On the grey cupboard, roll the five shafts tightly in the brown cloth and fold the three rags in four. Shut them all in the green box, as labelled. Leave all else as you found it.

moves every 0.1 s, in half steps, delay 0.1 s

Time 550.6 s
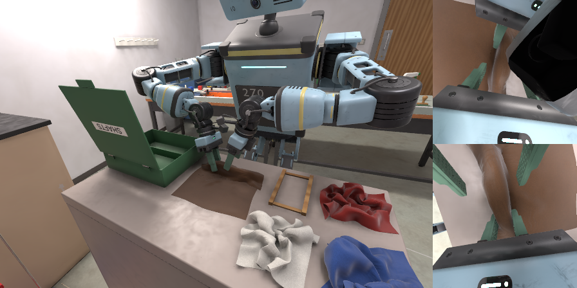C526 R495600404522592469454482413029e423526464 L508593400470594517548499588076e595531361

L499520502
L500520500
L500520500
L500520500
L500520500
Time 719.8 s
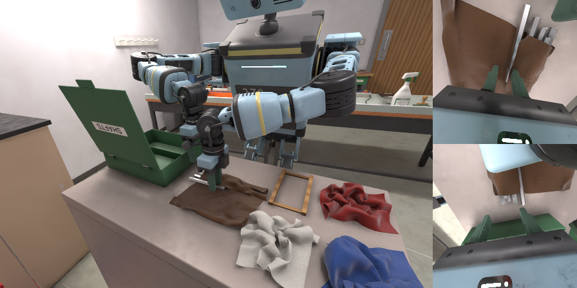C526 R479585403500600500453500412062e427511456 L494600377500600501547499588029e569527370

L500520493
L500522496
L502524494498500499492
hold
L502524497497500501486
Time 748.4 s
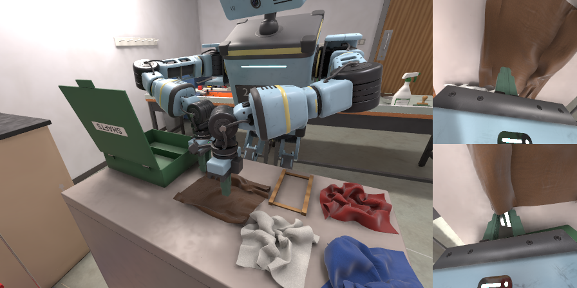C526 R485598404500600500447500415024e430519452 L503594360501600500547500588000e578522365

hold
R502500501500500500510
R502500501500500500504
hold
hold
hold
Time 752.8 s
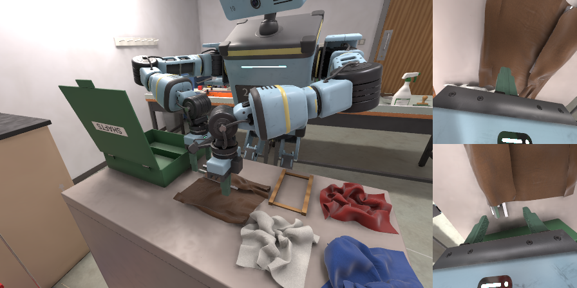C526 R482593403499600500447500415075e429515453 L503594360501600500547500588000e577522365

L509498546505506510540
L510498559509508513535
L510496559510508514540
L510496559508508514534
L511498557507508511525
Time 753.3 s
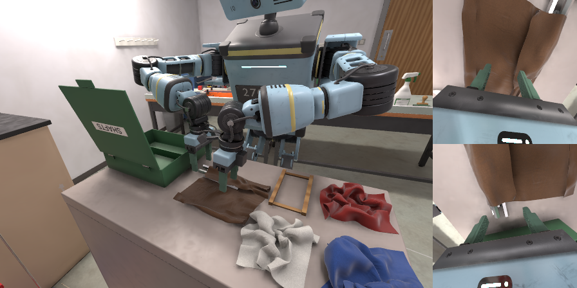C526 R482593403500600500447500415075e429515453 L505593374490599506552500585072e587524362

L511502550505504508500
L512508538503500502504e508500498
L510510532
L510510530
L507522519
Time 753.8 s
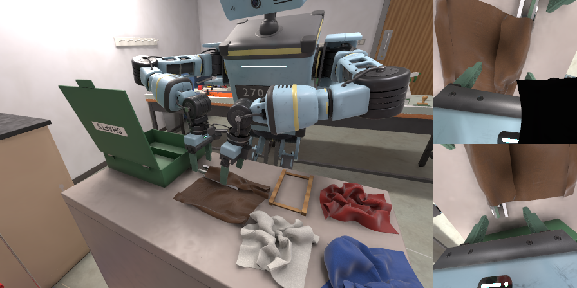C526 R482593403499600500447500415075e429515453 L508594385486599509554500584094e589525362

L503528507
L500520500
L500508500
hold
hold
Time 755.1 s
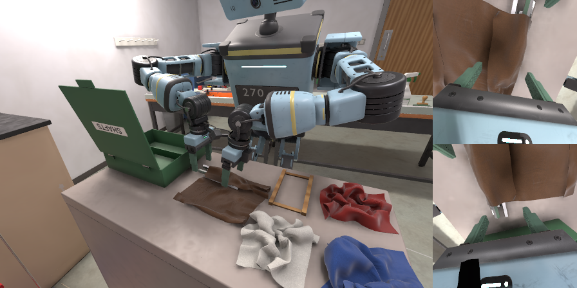C526 R482593403499600500447500415075e429515453 L509598387486599509554500584094e589528362

L500510500499500502500
L500512500
L502512501
L500512500502500501500
L500508500
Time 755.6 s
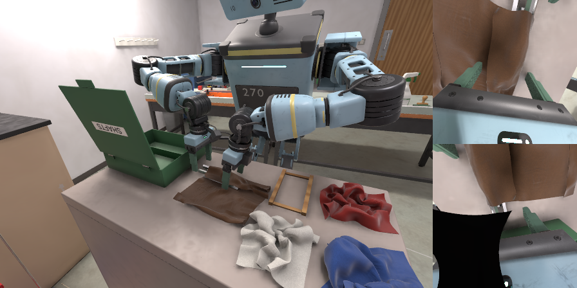C526 R482593403499600500447500415075e429515453 L509601387485599509554501584094e589529362

hold
hold
L500500500500500500495
hold
hold
hold
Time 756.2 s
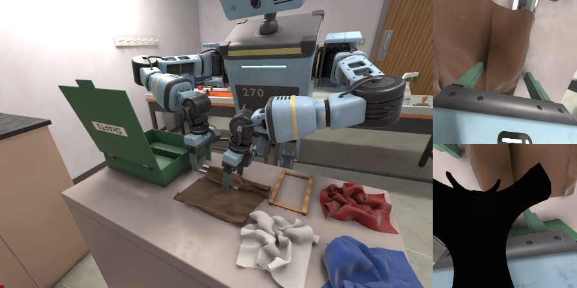C526 R482593403499600500447500415075e429515453 L509602387485598509554500584089e589530362

L502500501500500500496
hold
hold
L500502500500500500495
hold
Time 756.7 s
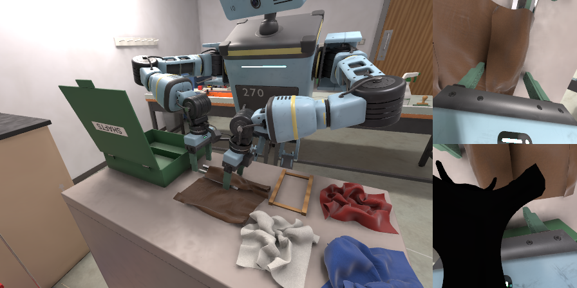C526 R482593403499600500447500415075e429515453 L509602387485598509554500584080e590530362

hold
L499500502500500500495
hold
L502500501498500499495
hold
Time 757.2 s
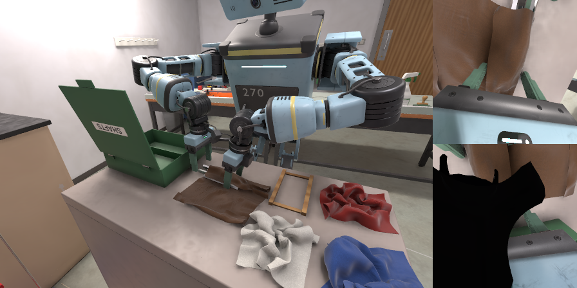C526 R482593403499600500447500415075e429515453 L509602387485598509554500584070e589530362

hold
L500500500500500500496
hold
L499500502
hold
hold
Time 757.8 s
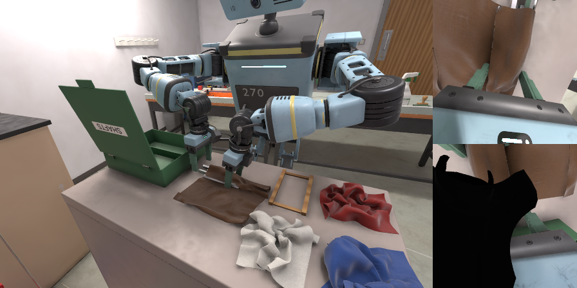C526 R482593403499600500447500415075e429515453 L509602388485599509554501584066e589530362

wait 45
L500500500500500500492
hold
L502500501
hold
hold
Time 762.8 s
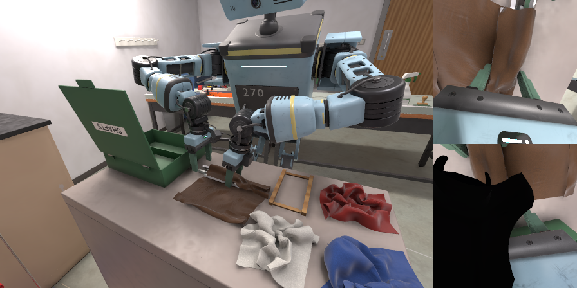C526 R482594403499600500447500415075e429515453 L509602388485599509554501584059e589530362

L500500500501500498503
hold
hold
hold
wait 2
R491502506501500498485
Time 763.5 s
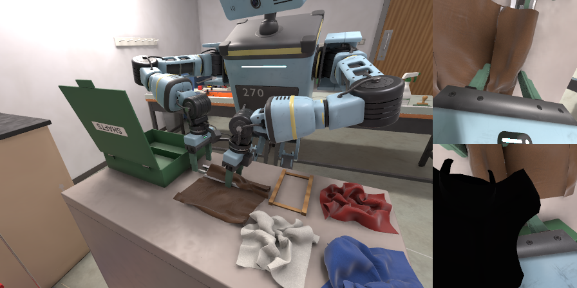C526 R482593403499600500447500415075e429515453 L509602388486599509554500584062e589530362

R483502513501500498470
R480504516
R483504515500500500478
R483502515
R481506514500500500488
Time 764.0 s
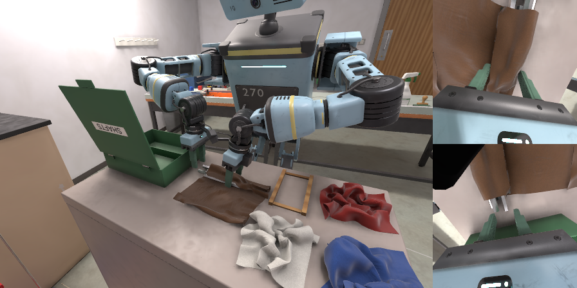C526 R478594406500600500447500415031e426515458 L509602388486599509554500584062e589530362

R485520512
R495532508
R498526503
R500516500
R500512500
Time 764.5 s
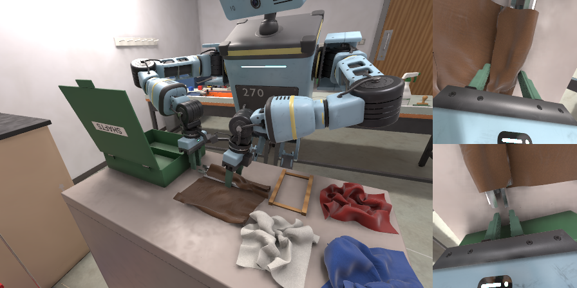C526 R475599409500600500447500415019e425518460 L509602388486599509554500584062e589530362

R500510500
R500506500
hold
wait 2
R501500498
R505500496
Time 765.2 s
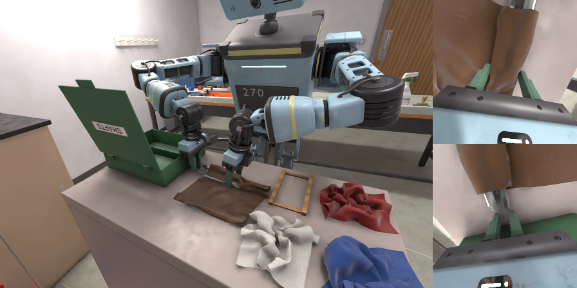C526 R475601409500600500447500415019e425519460 L509602388486599509554500584062e589530362

R509500494
R510498495
R510498495
R510500495
R511500493
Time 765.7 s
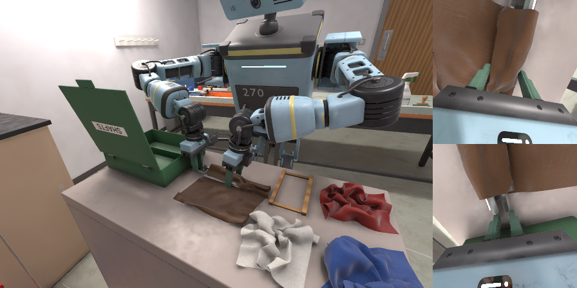C526 R477601407500600500447500415019e426520458 L509602388486599509554500584062e589530362

R510500492e509496486
R509500494e507496488
R509500494e506500490
R510500495e505500492
R510500495
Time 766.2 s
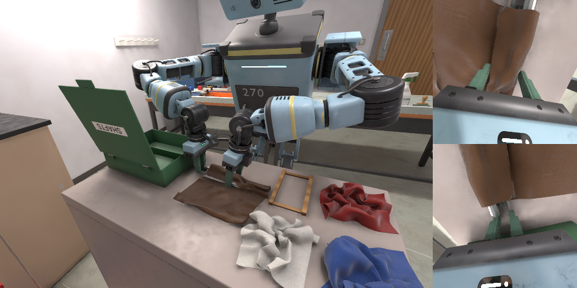C526 R480601405500600500447500415019e428519455 L509602388486599509554500584062e589530362

R510500495
R511500493
R510500492
R509500494
R510500495
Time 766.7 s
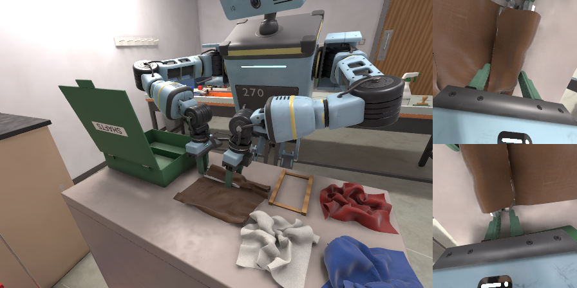C526 R483601404500600500447500415019e430520452 L509602388486599509554500584062e589530362

R511500493
R510500492
R509500494
R510500495
R510500495
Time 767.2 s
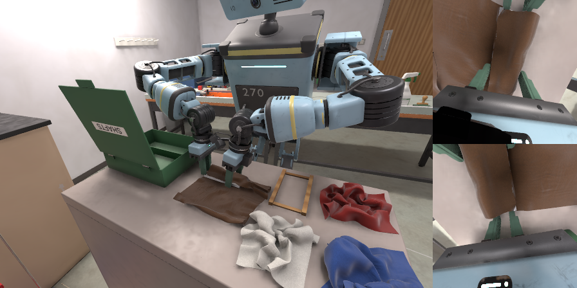C526 R485601402500600500447500415019e431520450 L509602388486599509554500584062e589530362

R511500493
R511500493
R510500495
R510498495
R510498492
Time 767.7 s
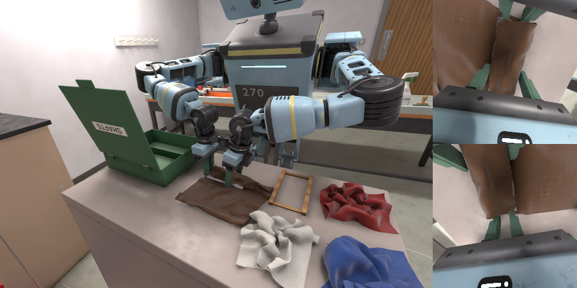C526 R488601401500600500447500415019e433520448 L509602388486599509554500584062e589530362

R510500492
R510500495
R510500495
R509500494 L500500500500500500497
hold
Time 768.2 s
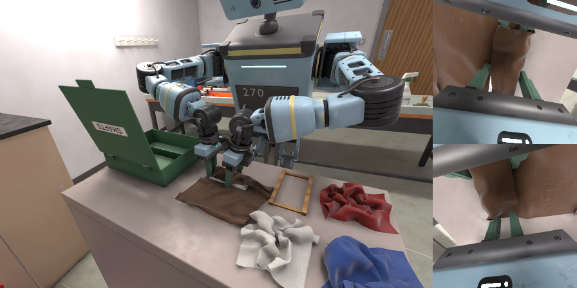C526 R491601399500600500447500415019e435521446 L509602388486599509554500584062e589530362

hold
L499500502
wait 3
R497500501 L500500500501502503507
R493498503497500501500 L500500500501502503512
R490498505 L500500500
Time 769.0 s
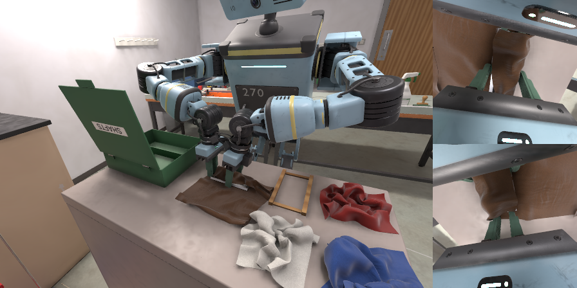C526 R491601399500600500447500415019e435521446 L509602388485599509554500584060e589530362

R489496507500500500505 L500496500
R491484504 L501482498
R494470501500500500506e495476504 L502468497500500500504
R494464501 L502462497
R495466497500500500512 L502464494501500498489
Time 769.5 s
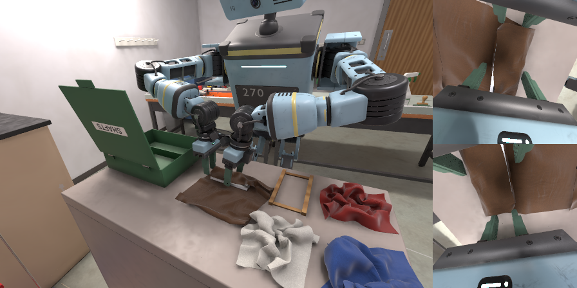C526 R488598400500600499447500415030e433518448 L509598387485598509555501584076e590528362

R489474476500496500500 L501472472498496496500e499474497
R482484453500492500513 L503482447494490491483
R480490442500490500500 L505486437493488489500
R482492446500492500500 L503490443496490488500
R488494466 L501492465495494492500
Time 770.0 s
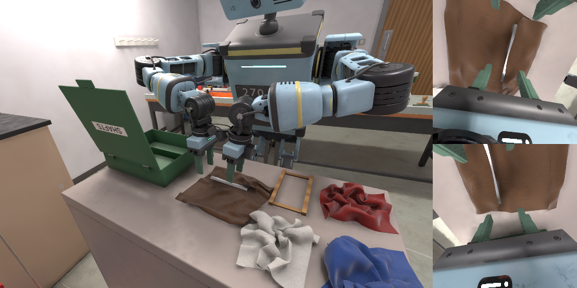C526 R484591390500600499452500412055e435515445 L510591376491599505549500587055e589522361

hold
L500500500
hold
R503500499500500500491
R515508495500502500500
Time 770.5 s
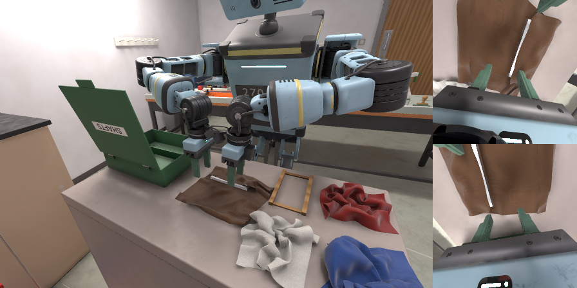C526 R483590388500600499453499412054e436515445 L510590373493600503548500588055e589522361

R530514490502504501489
R536518487502506501500
R537518486500506500491e526506474
R536520487500506500500
R534518488500506500500
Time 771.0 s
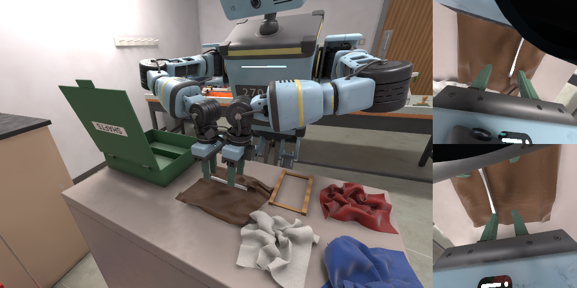C526 R492595385500600500449500414028e442518438 L510591373493600503548500588055e589522361

R523514493
R514516500
R507516500
R504516500
R504514500
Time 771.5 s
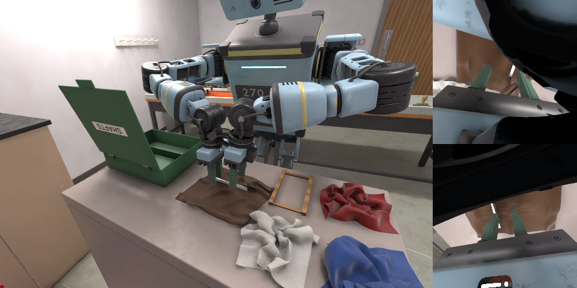C526 R495597383504600498447500415028e442520438 L512592373492600504548500588055e590523361

hold
hold
hold
R504504500505500510500
R504504500507500511500
R506504502507500511500
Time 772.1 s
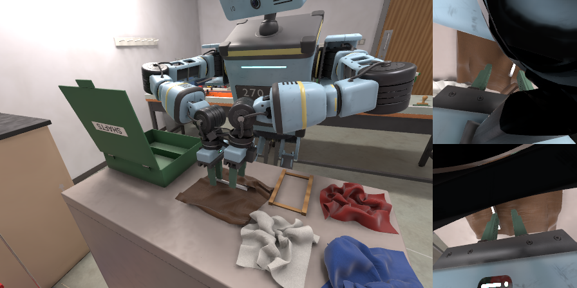C526 R495598383503600498447500415028e442521438 L511592373492600504548500588055e590522361

hold
Re527478477
R504504500507500511500e531466473
Re534456472
Re541446469 L491492506
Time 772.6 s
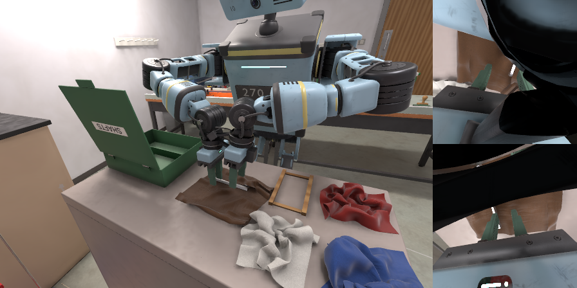C526 R495598383503600499447501415028e444515436 L512592373492600504548500588055e591522361

Re545440469
Re544456471
hold
hold
R504504500
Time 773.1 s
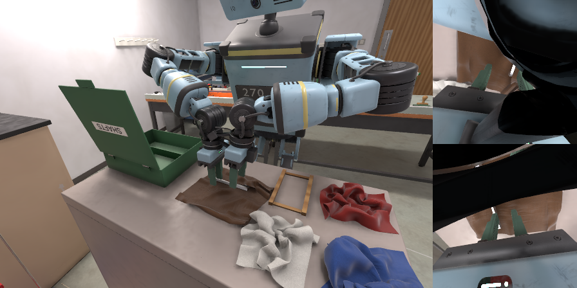C526 R495598383503600499447501415028e448506434 L512591373492600504548500588055e591522361

hold
hold
R504502500506500513500
hold
R507502500
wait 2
L501490503499500497495
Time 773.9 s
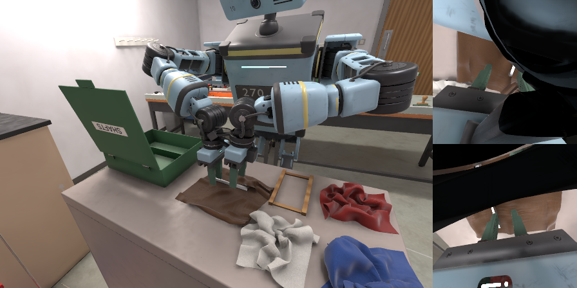C526 R495597383501600499447500415028e448506434 L512591373492600504548500588055e591522361

L513488499499498497490
L520488494499498497500
L523492493499498497475
L527500505499502497500
L529504518500504500460e521494497
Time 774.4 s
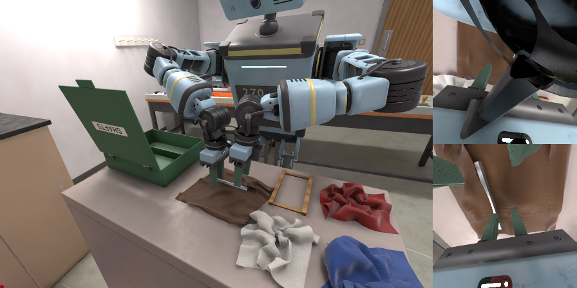C526 R496598383498600501447500415028e451506432 L516589372492600504547500588047e596521360

L527506524500506500500
L527506524500506500474
L526508526501506498500
L526506523501506498500
L516504515
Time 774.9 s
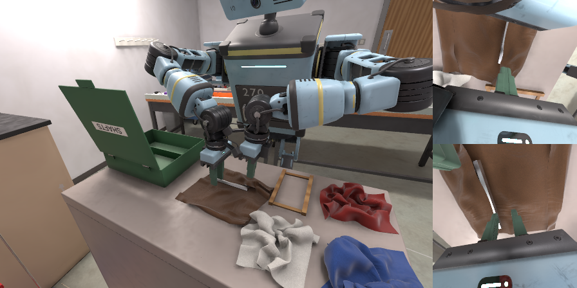C526 R495598383497600502447500415028e451506432 L524591379493600505552500585000e602521359

hold
hold
hold
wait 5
R500502500499500497491
R500504500498500496500
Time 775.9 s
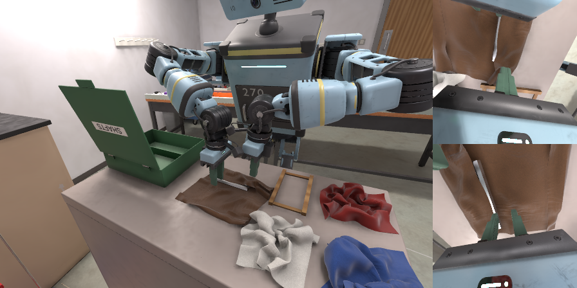C526 R495598383497600501447500415028e451506432 L525591380493600505553499585000e602522359

R498504499498502496500
R497502501498502496509
hold
R500502500
hold
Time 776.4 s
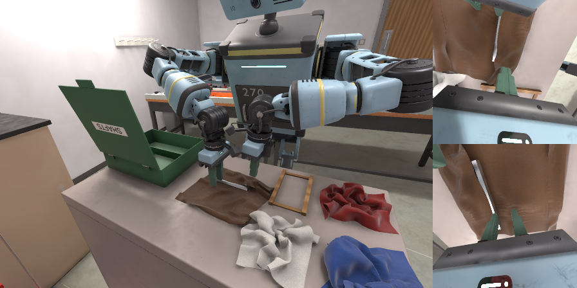C526 R495599383500600500446500416028e449506433 L525591380493600505553499585000e602522359

hold
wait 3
R500502500
hold
R500504500
R500504500500498500500
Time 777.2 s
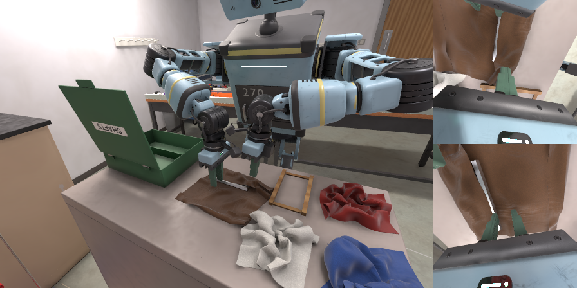C526 R495599383500600500446500416028e449507433 L525591380493600505553499585000e602521359

hold
hold
hold
R498502503
R492502505
R489502507
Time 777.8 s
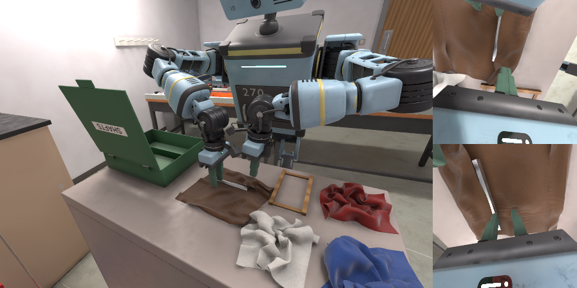C526 R495599384500600500447500415028e449507433 L525591380493600505553499585000e602522359

R487504509
R487502509
R486502508
R487504506
R489504507
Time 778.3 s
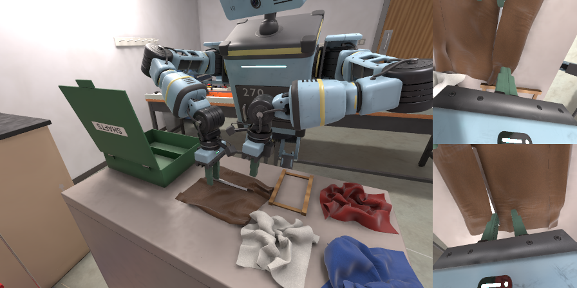C526 R492599386500600500447500415028e446506435 L525591380493600505553499585000e602522359

R487502509
R486502508
R486504508
R486504508
R486502508
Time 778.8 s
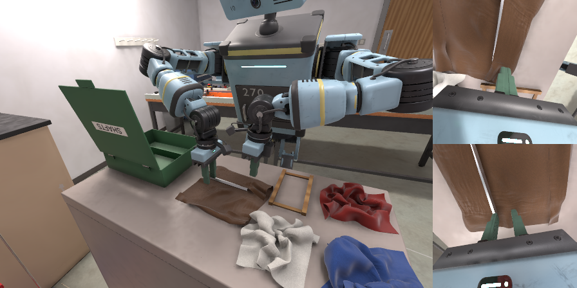C526 R489599388501600500447500415028e444506438 L525591380493600505553499585000e602522359

R486502508
R489502507
R496502502
hold
R500502500
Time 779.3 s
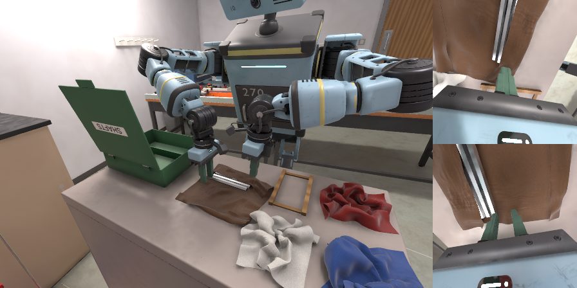C526 R487599389500600500447500415028e442506439 L525591380493600505553499585000e602521359

L500500500
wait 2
R497492501
R495486504500500500496 L499500502500500500510
R496488514 L490504512498500499500
R497496524500500500493 L482508524497500498513
R494500529 L479510529496500495500
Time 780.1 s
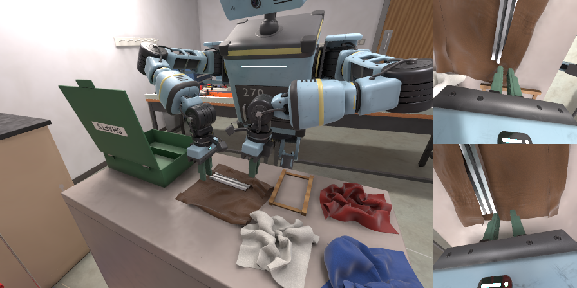C526 R486597391500600500447500415020e440504441 L524592382493600504553500585017e599522359

R495500527 L479508529
R498504518 L478510524498500496500
R501508506 L478510519498500496505e462498507
R500510500 L478510517498500496500
R498508499 L476510516498500496503
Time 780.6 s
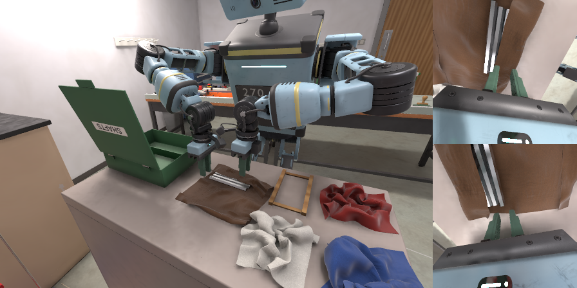C526 R485598396500600500447500415020e438504443 L518594388497600502553500585026e590523361

R498508499 L478510517498500496500
R500510500 L479510515497500498500
L487506509498500499500
hold
L500500500
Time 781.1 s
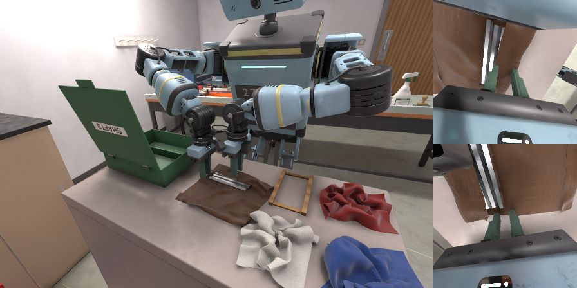C526 R485600396500600500447500415020e438506442 L513597392500600500553500585029e582524363

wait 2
L498504499
L498508496500500500497
L498512496
L499510497
L500506500
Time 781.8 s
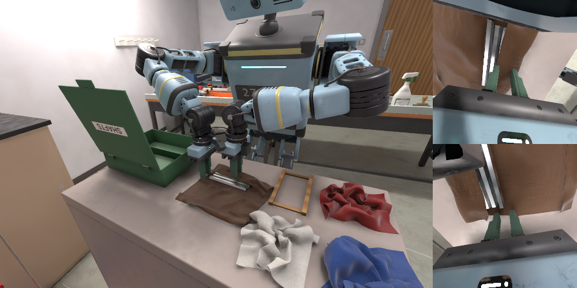C526 R485600396500600500447500415020e438506443 L512599391500600500553500585026e582525364

L500502500
hold
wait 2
L500502500
L500504500
L500506500
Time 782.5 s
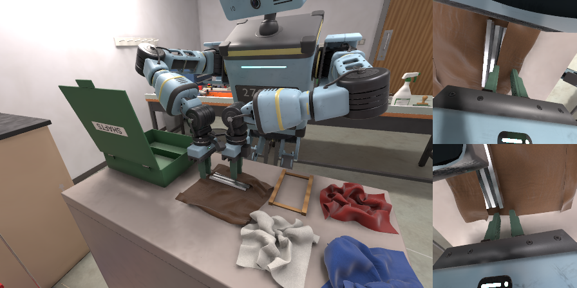C526 R485600396500600500447500415020e438506443 L512600391500600500553500585026e582526364

L500506500
L500506500
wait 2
L500506500500500500496
R500500500 L501504503
L502504504501500498492
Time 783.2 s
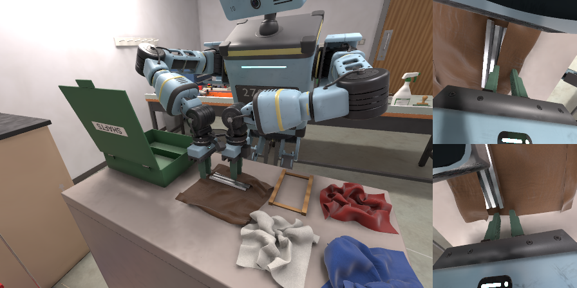C526 R485600396500600500447500415020e438506443 L512600391499600500553500585022e582526364

L502504504
L502504504500500500497
L504506505
L504504505500500500497
hold
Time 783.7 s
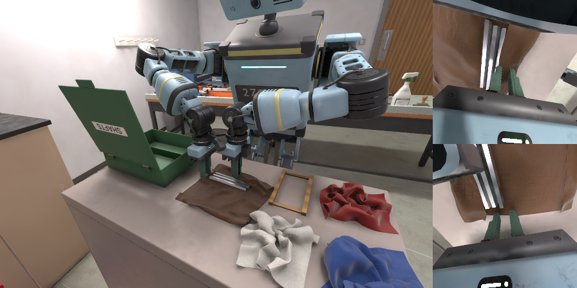C526 R485600396500600500447500415020e438506443 L513600392499600500553500585012e582526364

L503506502501500498497
L502506504
L502504504500500500497
L504504505
L505506503500500500504
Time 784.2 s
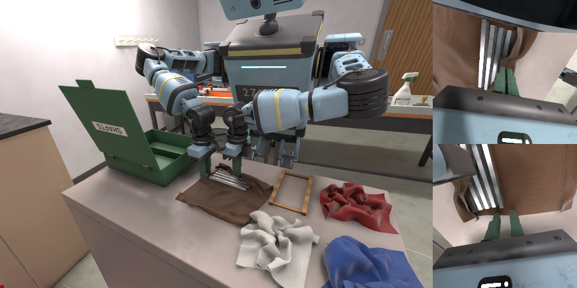C526 R485600396500600500447500415020e438506443 L513600393499600500553500585003e582526364

L503506502
L502504504501500498495
L504504505
hold
L502506501
